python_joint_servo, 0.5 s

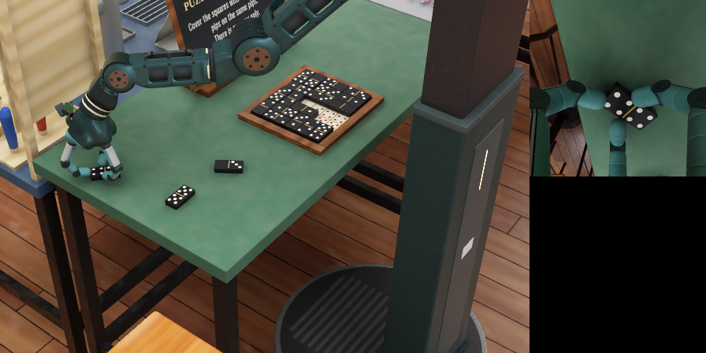R joints -44 40 49 12 -50 162, 480 413 10, 0 0 -100, -53 -85 0, 32, tips 0 -22 137, 21 12 139, -22 13 139. Torso joints 687. Base. Camera -661 1294 1168, 48 -60 -64, -78 -62 0
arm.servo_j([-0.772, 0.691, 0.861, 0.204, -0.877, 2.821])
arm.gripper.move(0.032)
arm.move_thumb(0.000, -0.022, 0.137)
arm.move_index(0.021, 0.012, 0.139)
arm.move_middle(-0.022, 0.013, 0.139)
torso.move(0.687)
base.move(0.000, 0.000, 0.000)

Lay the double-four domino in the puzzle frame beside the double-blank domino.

arm.servo_j([-0.769, 0.672, 0.934, 0.198, -0.931, 2.830])
arm.gripper.move(0.018)
arm.move_thumb(0.000, -0.025, 0.136)
arm.move_index(0.017, 0.010, 0.135)
arm.move_middle(-0.018, 0.011, 0.135)
